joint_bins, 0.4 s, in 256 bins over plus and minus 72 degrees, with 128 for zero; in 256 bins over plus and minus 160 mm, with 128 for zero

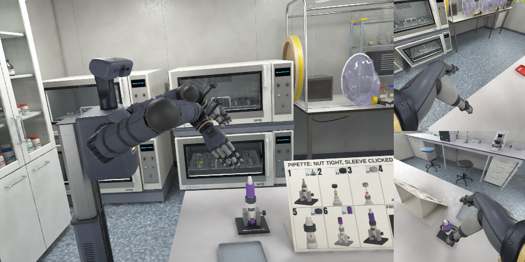R joints 121 44 -112 124 -110 106 -10, 514 -243 1196, 54 5 -84, 8 -100 -1, 96, tips 15 -12 123, 21 106 124, 4 106 125, -13 107 122, -28 104 102. L joints 105 23 -84 111 61 -115 153, 544 71 1243, 49 -23 -84, -42 -91 0, 96, tips 15 12 123, 21 -106 124, 4 -106 125, -13 -107 122, -28 -104 102. Torso joints 781. Base. Camera 326 -1211 1554, 6 97 -25, 99 -9 -8

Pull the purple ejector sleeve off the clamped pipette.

129 128 124 130 127 126 131 255 128 128 128 128 128 128 128 128 128 128 128 128 128 128 128 128 128 128 128 128 128 128 255 128 128 128 128 128 128 128 128 128 128 128 128 128 128 128 128 128 128 128
